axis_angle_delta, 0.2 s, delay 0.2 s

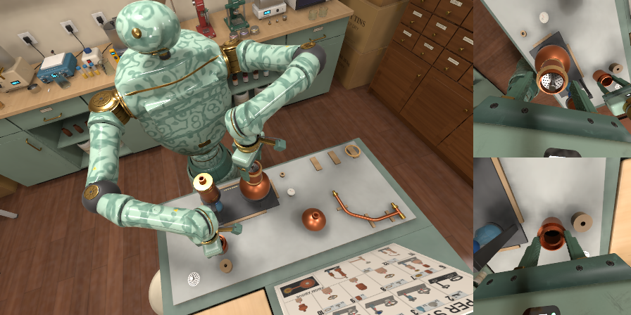R 569 -129 81, 0 0 -100, 98 -19 1, 47. L 464 79 232, 1 1 -100, 56 -83 -1, 73. Base. Camera 779 -60 804, -54 16 -83, 47 88 -13

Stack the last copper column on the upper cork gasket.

right position: -0.1 0.9 3.5; rotation: -0.26 -0.96 -0.04 0.1; gripper: 3.4
left position: 0.0 1.8 4.0; rotation: 0.01 0.02 1.00 3.9
